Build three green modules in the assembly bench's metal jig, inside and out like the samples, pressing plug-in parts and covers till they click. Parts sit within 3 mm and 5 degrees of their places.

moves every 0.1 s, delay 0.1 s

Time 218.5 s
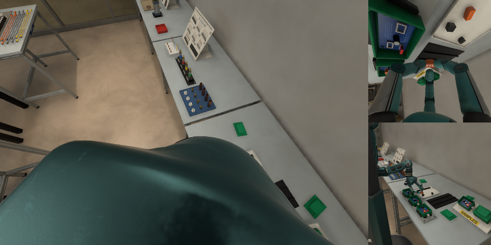C564 R584688228561576481576450542016t500482652i517510652m490506649e497643243

R487502487487474512500
R487503487489474514500
R488503488491474516500
R489503488493474517500
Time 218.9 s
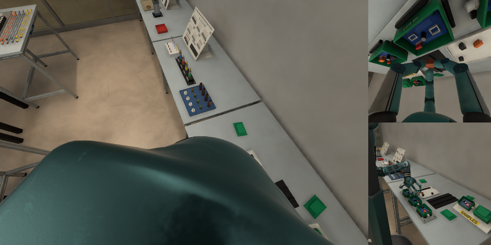C564 R578689223553584488560472575016t500482652i517510652m490506649e492643244

R489504488494474518500
R490506489496476518500
R492508490498479516500
R494513493499485511500
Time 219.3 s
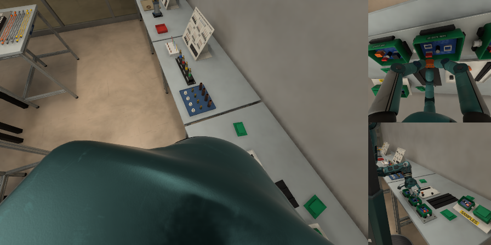C564 R573691218533594497532491594016t500482652i517510652m490506649e495643245

R496517497500492507500
R498515499500497503500
R499510500
R499505500
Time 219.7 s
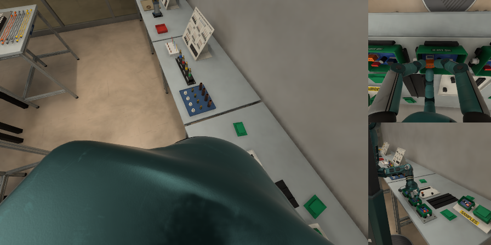C564 R571697216522598501519494598016t500482652i517510652m490506649e497643245

hold
hold
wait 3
R501502500
R502503500
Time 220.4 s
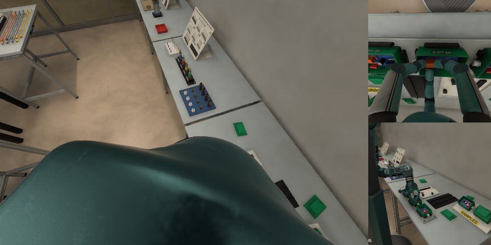C564 R571698216522597501519495598016t500482652i517510652m490506649e497643245

R502504501501500500500
R502503501
R501503500
R500502500
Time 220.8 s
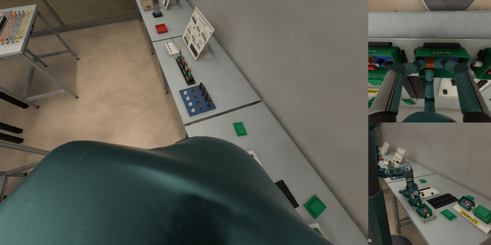C564 R572700216522597502519494598016t500482652i517510652m490506649e497643245

R499502500
hold
hold
hold
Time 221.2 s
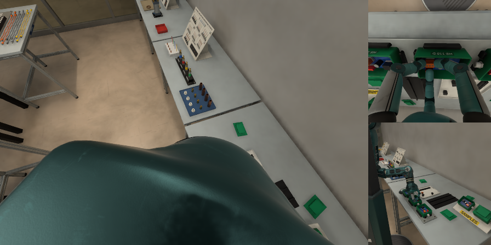C564 R572700216522597502519494598016t500482652i517510652m490506649e497643245

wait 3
R500499500t500503499i496498499
Rt500501500i499500500
Rt500499500i501500500m499501500
Rt500498499i501501499m498501500
Rt500497499i502501499m497502500
Rt500497500i502501500
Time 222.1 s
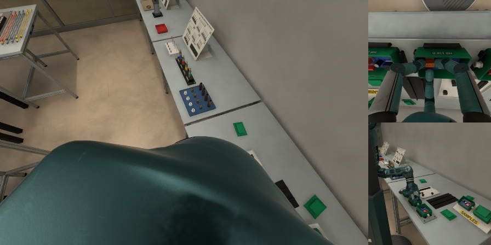C564 R572700216522597502519494598019t500481652i518510652m489506649e497643245

Rt500497501i502501500
Rt500497501i501500500
R500499500t500496501
Ri499500500
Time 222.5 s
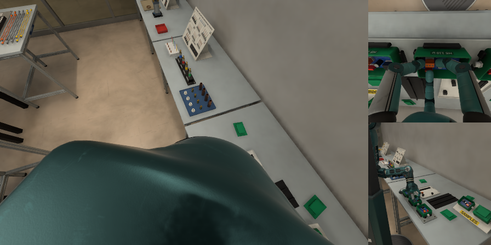C564 R572700216522597502519494598022t500480652i520512652m487508649e497643245

R500497500
R500495500t500497501
R500494499
R500494499
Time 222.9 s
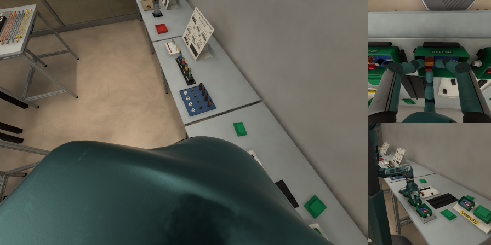C564 R572699216522597502519494598023t500478652i519511652m487508649e497643245

R500495500t500500501
Rt500501500m497502501
Rm495503503
Ri501500501m495503503
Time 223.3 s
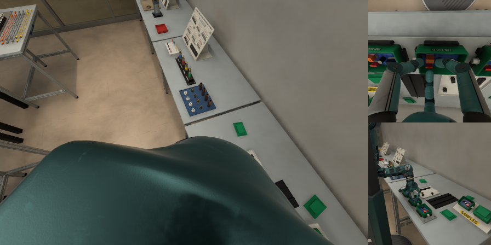C564 R572697216522597502519494598024t500477653i519511652m486508649e497643245

Rm496502502
hold
Rm498501501
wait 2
R500500500500500502500t500505500i495497500m504497500
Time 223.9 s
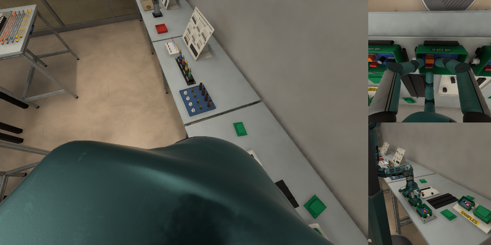C564 R572697216522597502519494598029t500477653i520512653m480511653e497643245

R500500500499500505500
R500499499499500507500t500505500i495497500m505497500
R500499499499500509500t500505500i494497500m505497500
R500499499499500510500t500505500i495497500m505497500
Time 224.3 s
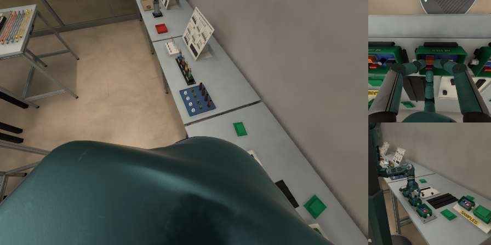C564 R571697216515599501519496598019t500482653i515509653m485509653e500644245

R501500500499500510500t500505500i494497500m505497500
R501500500500500508500t500505500i494497499m505497500
R500499500500500506500t500505500i494497499m505497500
R499499499500500504500t500505500i494497500m505497500
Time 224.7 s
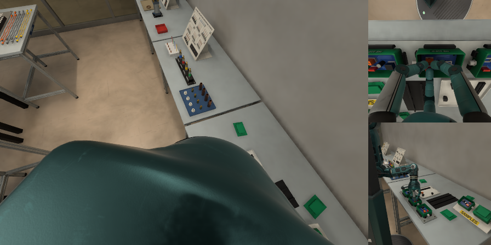C564 R571697216502600500519499598005t500489653i509505653m490506653e508644243

Rt500505500i496498500m505497500
Rt500502499i497498498m503498498
R500501500t500505497i494496496m507496496
R500504500t500506497i493496496m507496496
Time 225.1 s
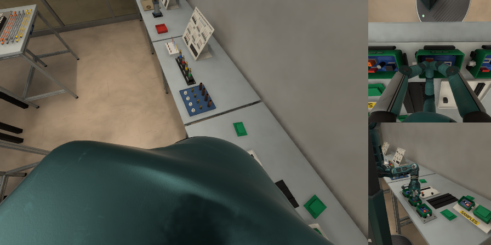C564 R571697216500600500519500598000t500491653i507504653m493504654e509644243

R500507500
R500509500
R500509500t500505498
R500512500t500510495i487492492m514492492
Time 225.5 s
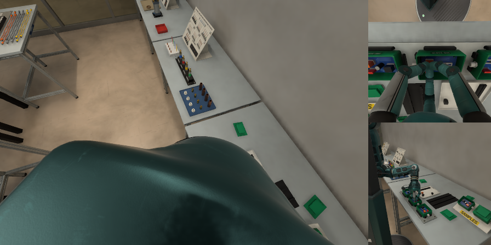C564 R571699216500600500519500598000t500492653i506504653m493504653e510644243

R500513500t500516492i480488487m521488486
R500514500t500518490i478487485m523487484
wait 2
R500508501t500514492i482489487m520489486
R500502501t500501496i495497494m506496493
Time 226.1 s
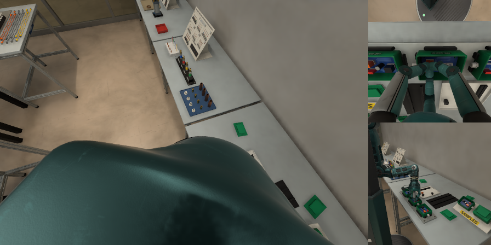C564 R572699215501600500520500598000t500493652i506503652m493504653e511644243

R500491501t500487499i510506499m491505498
R500480501500500500500t500483501i515509501m485508500
R499477500t500485502i514508502
R498483500
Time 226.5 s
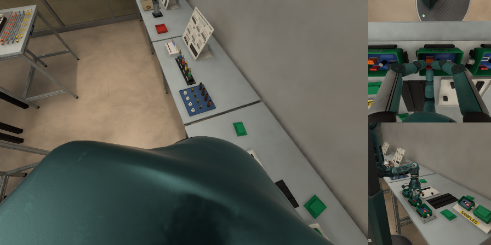C564 R571694216500600500520500598020t500480652i515509652m485509652e509644243

R499492500
Rm499501500
hold
hold
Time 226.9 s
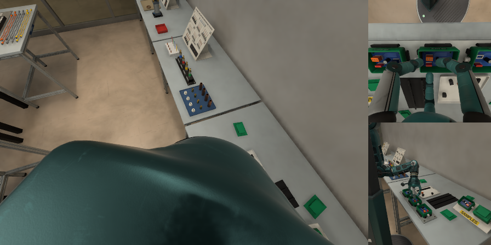C564 R571691216500600500520500598032t500476652i521512652m479512653e510644243

B500500501
B502500509
B504500523
B508500540
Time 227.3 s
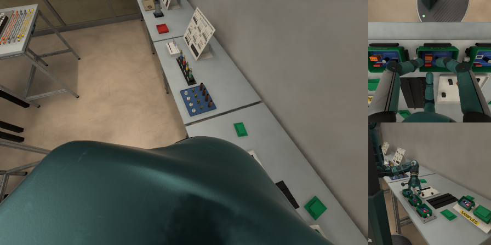C564 R571691216500600500520500598032t500476652i521512653m479512653e510644243

R501500502 B510501554
B513501565
B514501571
B515501573
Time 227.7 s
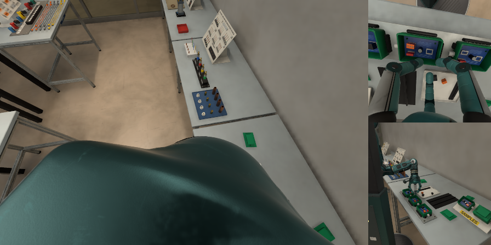C564 R571691216500600500520500598032t500476652i521512653m479512653e510644242

B514501572
B513501566
B511501556
B509500543
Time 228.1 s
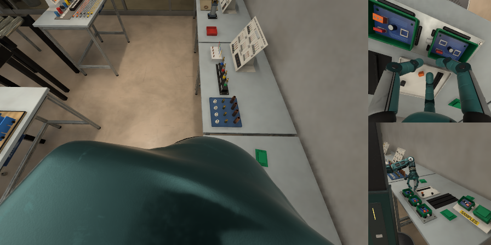C564 R571691216500600500520500598032t500476652i521512653m479512653e510644242

B505500526
B502500511
R499500498
hold
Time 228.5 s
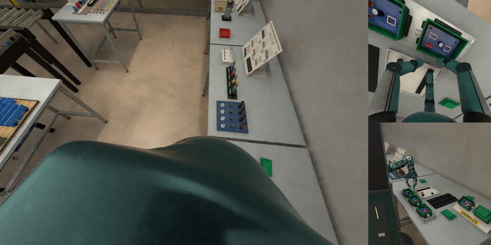C564 R571691216500600500520500598032t500476652i521512653m479512653e510644243

hold
hold
hold
R504502498500499499500
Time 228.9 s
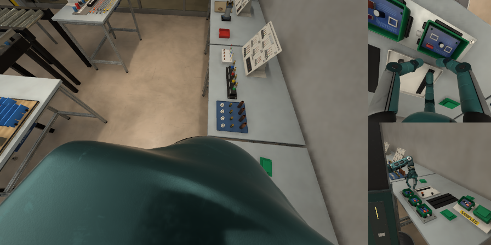C564 R571691216500600500520500598032t500476652i521512653m479512653e510644243

R510504494501496498500
R521508488502493495500
R530512484503490493500
R535514482504488492500
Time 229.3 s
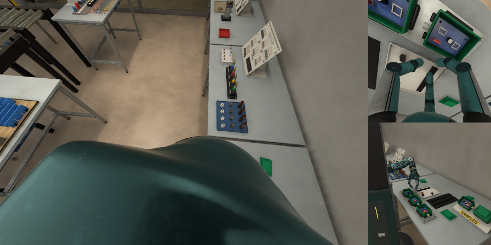C564 R577693213505600502512497599032t500476652i521512653m479512653e512644243

R535514482504488492500
R527511485503491493500
R517507490501494495500
hold
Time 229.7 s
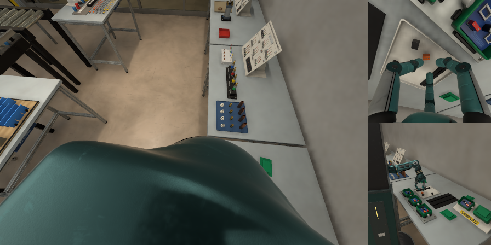C564 R589698206513599509497491600032t500476652i521512653m479512653e518643240

R502500499
hold
hold
hold
hold
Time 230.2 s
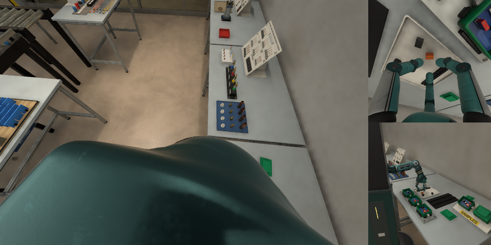C564 R591699205515599509496492600032t500476652i521512653m479512653e519643239

hold
R500504501
R500508501500499500500
R500513500
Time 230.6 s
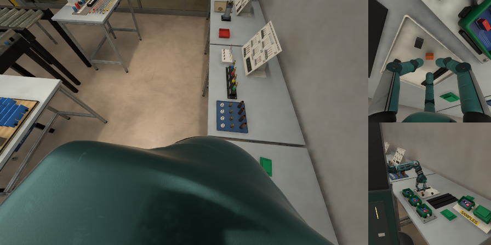C564 R591700206515599509496492600032t500476652i521512653m479512653e519643239

R500515499
R500512500
R500507500
hold
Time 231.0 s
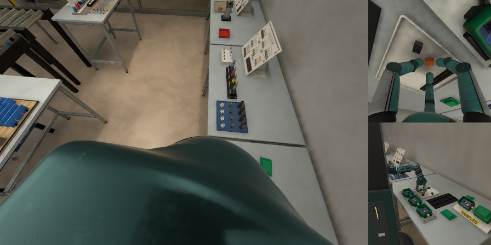C564 R591705206515599509495492600032t500476652i521512653m479512653e519643239

hold
hold
Rt500505500i496497500m505497500
hold
Rt500505500i496497500m505497500
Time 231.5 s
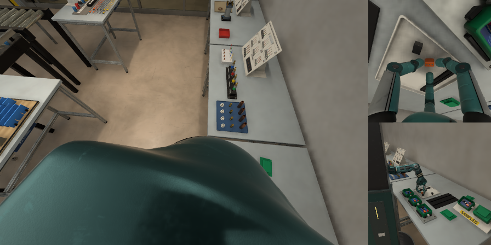C564 R591705206515599509495492600028t500478653i519511653m481511653e519643239

Rt500501499i498499499m502499499
Rt500504498i494497497m505497497
Rt500505497i493496496m507496496
Rt500505498
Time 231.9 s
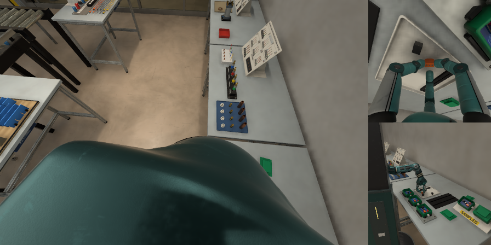C564 R591705206515599509495492600020t500480652i516510652m486508651e519643239

Ri495497498
hold
hold
hold
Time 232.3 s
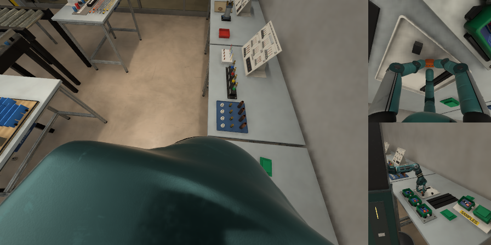C564 R591705206515599509495492600016t500481652i516509652m491505649e519643239

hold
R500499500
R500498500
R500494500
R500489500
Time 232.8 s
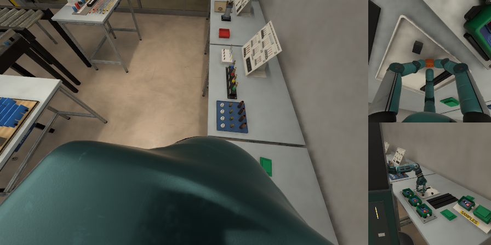C564 R591705206515599509495492600016t500481652i516509652m491505649e519643239

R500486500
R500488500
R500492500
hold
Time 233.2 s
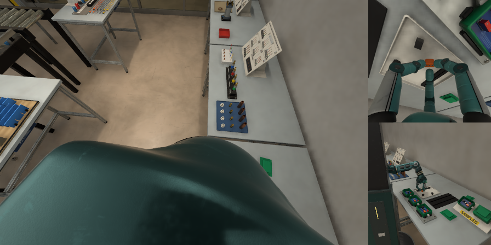C564 R591700206515599509495492600016t500481652i516509652m491505649e519643239

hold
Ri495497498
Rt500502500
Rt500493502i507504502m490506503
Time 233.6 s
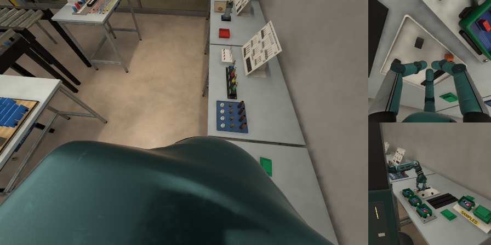C564 R591699206515599509495492600010t500485650i511506650m491505649e519643239

Rt500490503i510506503m488507504
Rt500491502
Rm495503501
hold
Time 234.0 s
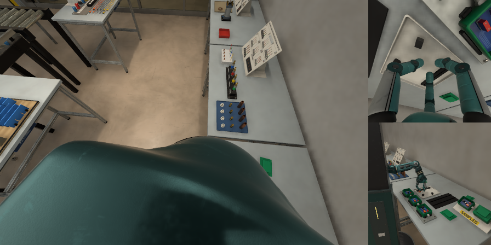C564 R591699205515599509495492600030t500476653i520511652m480512653e519643239

hold
hold
R500499500
R500498500
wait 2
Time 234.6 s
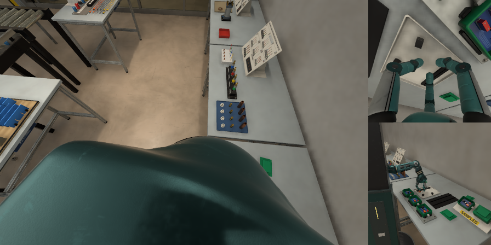C564 R591699205515599509495492600032t500476653i521512653m479512652e519643239

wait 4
R499500505499500502500t500502499i498499499m502499499
R498499511498500504500t500506498i493496497m506497498
R498500521496499507500t500502500i498499500m501499500
R498500527494499509500t500503499i496497499m504498499
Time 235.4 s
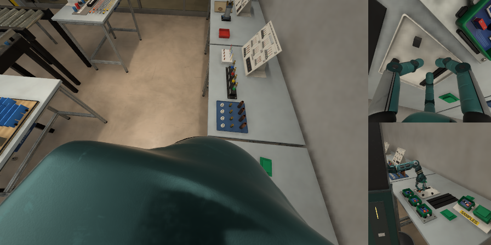C564 R591699208512599508495493600028t500478652i519511652m481511651e520643240

R498500524494499508500t500498501i503502501m498501501
R498500517496500506500i502501501
R498500508
R499500502
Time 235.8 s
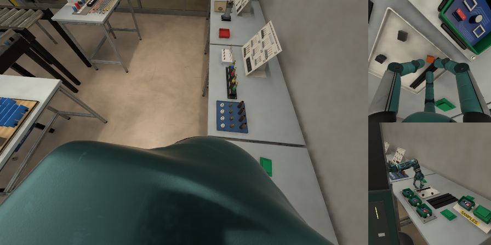C564 R589699216501600500494500600026t500478652i518510652m482510652e522642241

hold
hold
hold
hold
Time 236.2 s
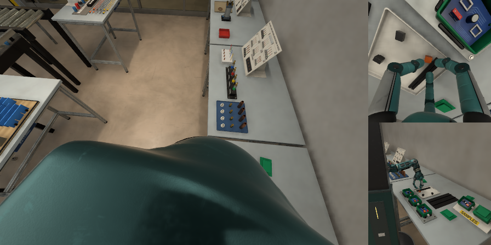C564 R589699217500600500495500600028t500478652i519511652m481511652e522642242

hold
Rt500503500i502501499m497502500
Rt500507497
Rt500507497i502501500
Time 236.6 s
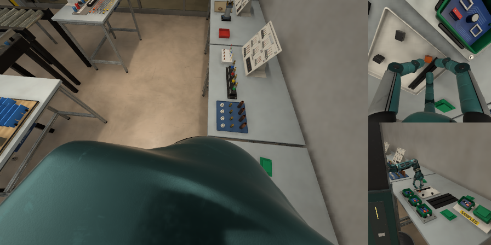C564 R589699217500600500494500600028t500479652i520511652m480512652e522642242

Rt500507497i503502501m497502501
Rt500507497i503502501
Rt500507496
Rt500507496
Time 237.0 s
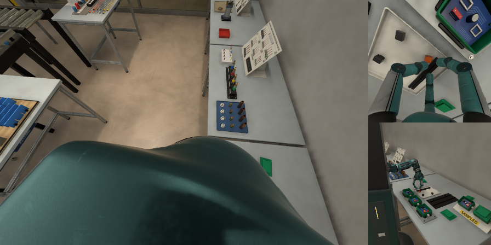C564 R589699217500600500494500600027t500488648i523513653m477514653e522642242

Rt500507496
Rt500506496
Rt500506496
Rt500506496
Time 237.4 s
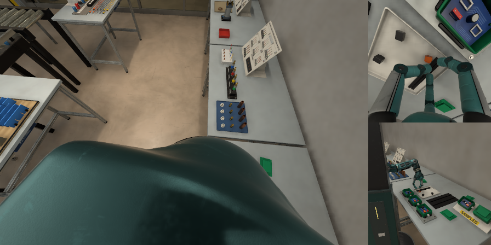C564 R589699217500600500494500600022t500497643i523513653m476514653e522642242

Rt500506496
Rt500506495
R500500500501503500500t500506495
R500500500503507500500t500505495
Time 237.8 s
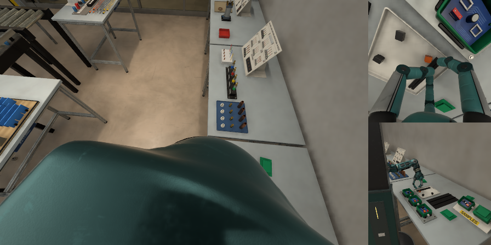C564 R589699217500600500495500600022t500504638i523514653m476514653e522642242

R499500499506515500500t500505495
R498500497509523499500t500505497
R497500497511528498500t500504497
R497500497512530497500t500504497
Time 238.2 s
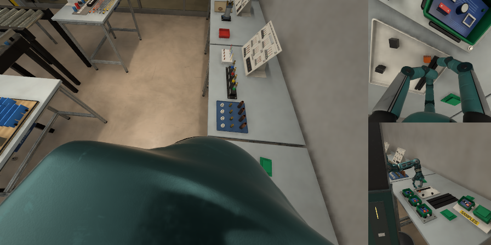C564 R589699217503599510520490598027t500511633i523514653m476514653e525642240

R496500498511530496500t500504497
R496499498511530495500t500504497
R496499498510530493500t500504496
R496500498509530492500t500504496
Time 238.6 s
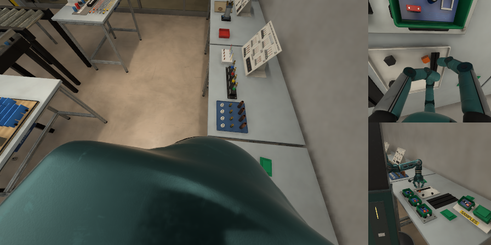C564 R588699216517596522558472577030t500515629i523514653m476514653e526642238

R496501499508530491500t500504496
R496501499507530491500t500504496
R496504499506527491500t500504496
R497507499505522492500t500504496
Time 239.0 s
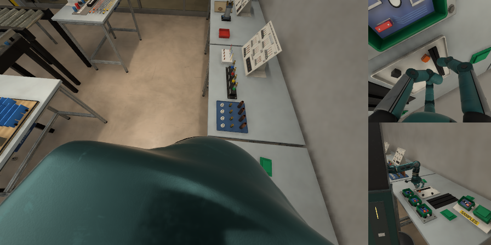C564 R587699216538590520579457543033t500520624i523514653m476514653e519643238

R498509500503514495500t500504496
R499509500501506498500t500504496
R500506500500502499500t500503497
Rt500502498
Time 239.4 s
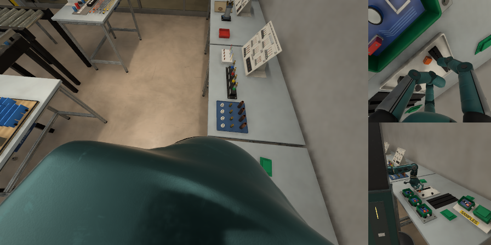C564 R586702215547587516582450527037t500525619i523514653m476514653e514643240

hold
Rt500501499
hold
Rt500500499
Rt500500499
Rt500501499
Rt500501498
hold
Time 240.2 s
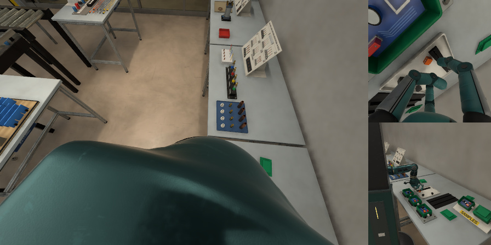C564 R586703215548587515582450527038t500527616i523514653m476514653e514643240

hold
R500505499499500504500t500501498
R500510498498500507500t500501498
R500511498497500507500t500501498
